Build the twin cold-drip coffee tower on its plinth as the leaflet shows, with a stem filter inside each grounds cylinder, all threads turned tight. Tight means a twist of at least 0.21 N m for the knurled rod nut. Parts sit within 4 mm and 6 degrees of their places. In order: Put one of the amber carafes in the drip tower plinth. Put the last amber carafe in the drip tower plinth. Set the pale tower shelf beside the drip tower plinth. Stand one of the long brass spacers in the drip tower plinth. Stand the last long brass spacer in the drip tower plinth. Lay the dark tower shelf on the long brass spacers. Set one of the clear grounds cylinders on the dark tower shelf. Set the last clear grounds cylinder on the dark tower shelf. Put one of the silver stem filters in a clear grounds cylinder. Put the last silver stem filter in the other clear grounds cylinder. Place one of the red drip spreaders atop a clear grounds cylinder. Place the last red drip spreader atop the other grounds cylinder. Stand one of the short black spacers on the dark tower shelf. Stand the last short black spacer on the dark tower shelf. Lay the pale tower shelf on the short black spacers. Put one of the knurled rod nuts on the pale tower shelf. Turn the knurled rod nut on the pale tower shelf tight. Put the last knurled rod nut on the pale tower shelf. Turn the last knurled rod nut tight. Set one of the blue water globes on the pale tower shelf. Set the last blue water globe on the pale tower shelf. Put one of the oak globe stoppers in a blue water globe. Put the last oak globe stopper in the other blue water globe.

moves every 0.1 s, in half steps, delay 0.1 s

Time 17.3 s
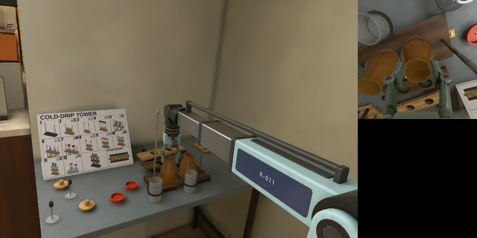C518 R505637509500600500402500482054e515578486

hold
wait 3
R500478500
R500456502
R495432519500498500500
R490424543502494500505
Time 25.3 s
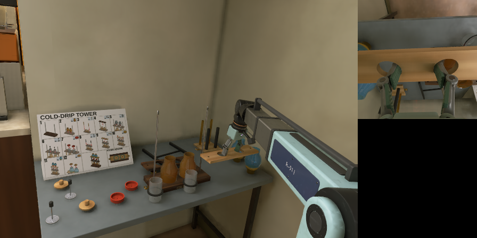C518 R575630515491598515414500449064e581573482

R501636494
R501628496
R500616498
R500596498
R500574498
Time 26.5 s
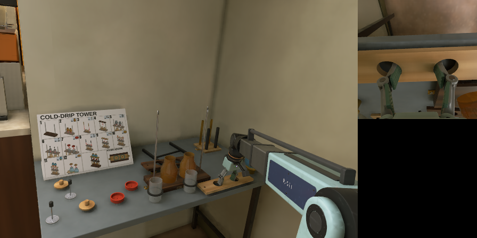C518 R575663515491598515414500449064e581601482

R498508502
R498510502
R498510500
hold
hold
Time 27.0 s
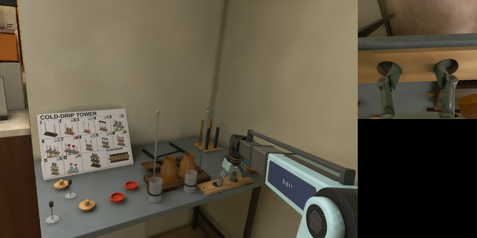C518 R574665515491598515414500449064e581603482

hold
R500500500500500498511
hold
hold
hold
hold
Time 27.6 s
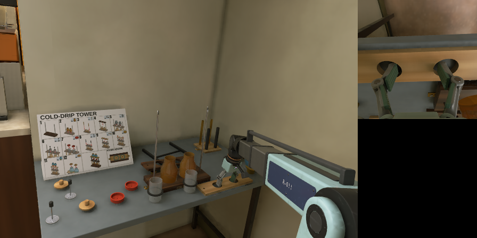C518 R574665515491599515414500449075e581603482

hold
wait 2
R500480502
R499462510
R495448534
R489448561502500502487
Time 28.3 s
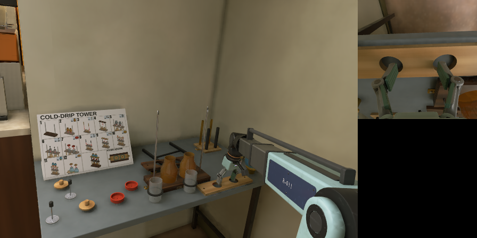C518 R574661516492599515414500449075e580601482

R485448591504502503500
R482448609507506505474
R480444620513510508500
R482442623519512511480
R484440623525514512500
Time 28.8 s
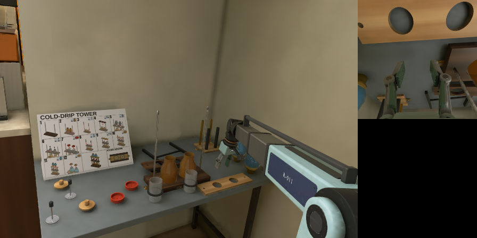C518 R571650535489597520412500452046e579592498

R486440623527516512500
R488438624529516512500
R492436624529516512500
R496434623531516513500
R500436621531518513500
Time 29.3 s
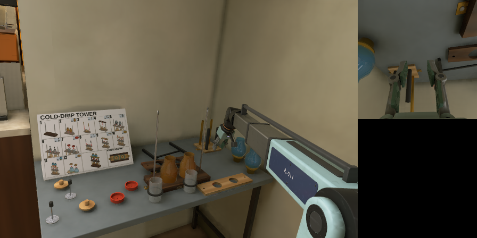C518 R568637561484591539408500462038e578584513

R504438624531518511500
R506442624531518511500
R507452628529516508500
R505460630527514508500
R503468632523512505500
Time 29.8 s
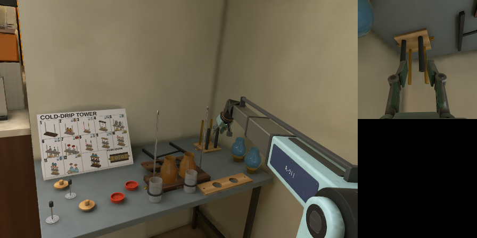C518 R569624590484578561403500475038e579578531

R499474631519510505500
R496482625
R494488612506504501500
R493496592
R494500570
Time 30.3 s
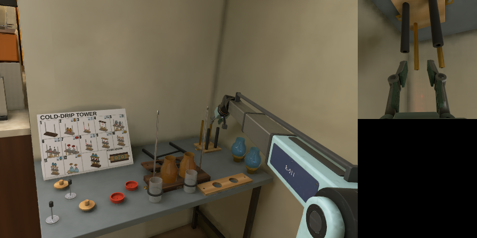C518 R568621615486572568402500479038e578578552

R496502544
R497502522
hold
hold
hold
R496514514
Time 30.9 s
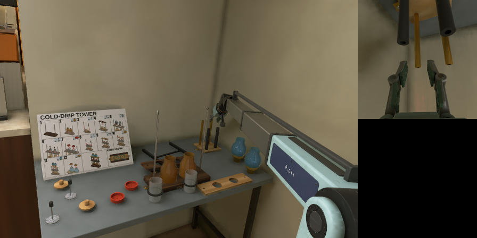C518 R568621621486572568402500479038e577579557

R494530527
R490542539
R492546541
R493540537
R494534529
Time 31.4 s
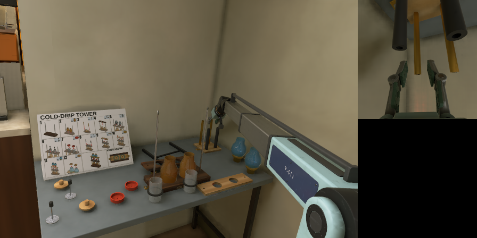C518 R566626626486572568402500479038e576584563

R495520519
R497510510
hold
R500500500502500500461
R500500500
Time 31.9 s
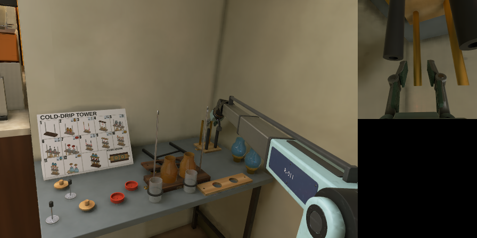C518 R566631630486572568402500479039e575588567

hold
hold
hold
hold
hold
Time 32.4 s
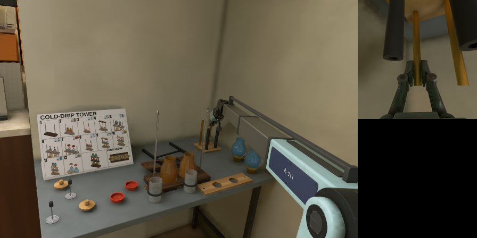C518 R566631630486572568402500479013e575588566

hold
R500478500
R500454500
R500420498
R499398492
R494386471
R489380450
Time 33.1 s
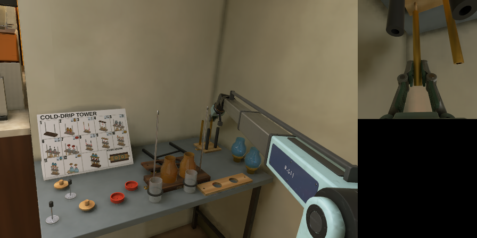C518 R566618629486572568402500480013e575574565

R484382427
R484384417
R483390411
R483392407
R482394404500498500500
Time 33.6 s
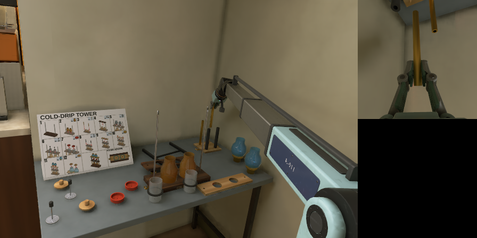C518 R562594614486572568402500479013e572553548

R482398402
R482398402
R480400400
R481400398
R481400396
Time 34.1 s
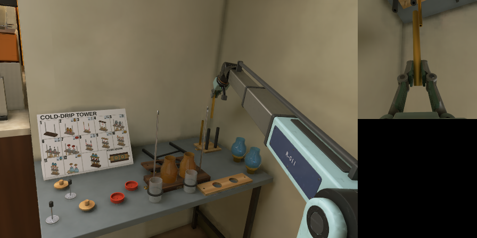C518 R559573593485572568402500479013e569534528

R481402396
R481404394
R479406394
R478410390
R476416387500498500500
